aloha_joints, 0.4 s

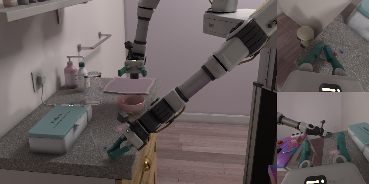R joints 12 78 -2 91 -71 -88 11, 515 -99 177, 51 86 0, 86 -51 0, 72. L joints 17 114 55 37 -3 -13 116, 691 135 19, 80 -11 -58, -14 -99 0, 1. Torso joints 879. Camera 956 889 510, -40 -85 -35, -90 43 -3
[0.296, 1.997, 0.956, 0.642, -0.057, -0.218, 2.021, 0.02, 0.207, 1.369, -0.031, 1.586, -1.246, -1.542, 0.185, 1.00, 0.879]

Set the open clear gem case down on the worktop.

[0.293, 2.000, 0.959, 0.639, -0.060, -0.219, 2.022, 0.25, 0.207, 1.368, -0.031, 1.587, -1.246, -1.542, 0.185, 1.00, 0.879]
